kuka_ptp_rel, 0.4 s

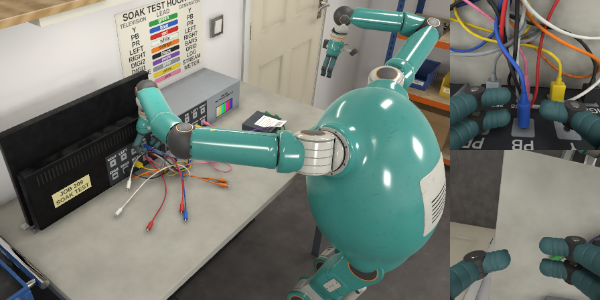R joints 108 119 -75 126 111 -88 -72, 342 -405 1051, 10 2 -99, -25 97 -1, 26, tips 0 -22 130, 12 21 131, -12 21 130. L joints 96 59 -69 68 89 -85 -60, 634 286 932, 12 -2 -99, 0 100 -2, 26, tips 0 22 130, 12 -21 131, -12 -21 130. Torso joints 442. Base. Camera -332 1072 1785, 51 -64 -57, -78 -63 1

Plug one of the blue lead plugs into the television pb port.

R: GRIP(26.4)
L: PTP_REL {A1 -0.73, A2 1.05, A3 0.10, A4 2.43, A5 -1.09, A6 1.82, A7 0.84}
L: GRIP(15.6)
L: SET_thumb({thumb_x 0.0, thumb_y -1.2, thumb_z -0.1})
L: SET_index({index_x 0.0, index_y 3.1, index_z -0.1})
L: SET_middle({middle_x 0.0, middle_y 2.0, middle_z 0.0})
